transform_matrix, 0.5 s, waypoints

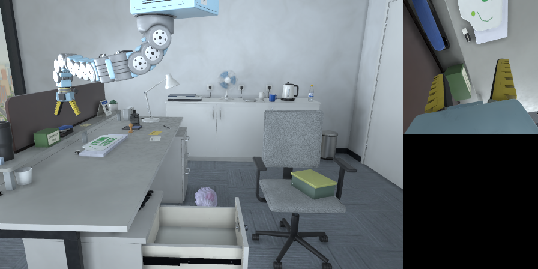R 757 13 1011, 1 -1 -100, -89 -46 0, 92. Base. Camera -675 1006 1308, 47 -85 -25, -87 -49 0
matrix: 0.458 -0.889 0.009 0.757 -0.889 -0.458 -0.009 0.013 0.012 -0.004 -1.000 1.011; gripper: 0.092
base: 0.000 0.000 0.000

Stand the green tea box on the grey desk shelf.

matrix: 0.457 -0.890 0.008 0.755 -0.889 -0.457 -0.010 -0.001 0.013 -0.002 -1.000 1.014
